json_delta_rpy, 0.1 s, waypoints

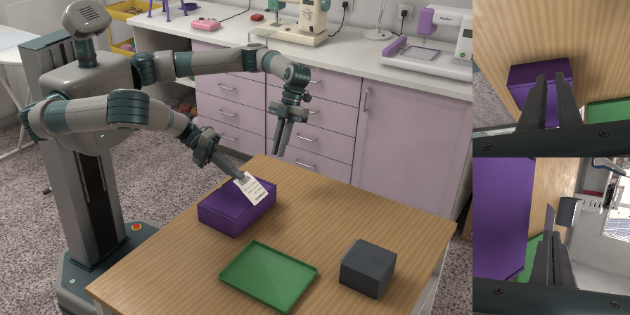R 648 0 146, 91 -7 -42, 42 -3 91, 0. L 685 187 146, -4 -42 -91, 100 -10 0, 14. Base. Camera 1312 -1033 993, -46 71 -53, 85 53 -3

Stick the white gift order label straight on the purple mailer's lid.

{"right": {"position": {"x": -44.9, "y": 7.9, "z": -3.0}, "rotation": {"roll": 0.1, "pitch": 0.3, "yaw": -0.2}}, "left": {"position": {"x": -0.2, "y": -0.1, "z": 0.0}, "rotation": {"roll": -0.2, "pitch": 0.0, "yaw": 0.1}}, "base": {"forward": -0.2, "left": -0.1, "turn_left": 0.0}}
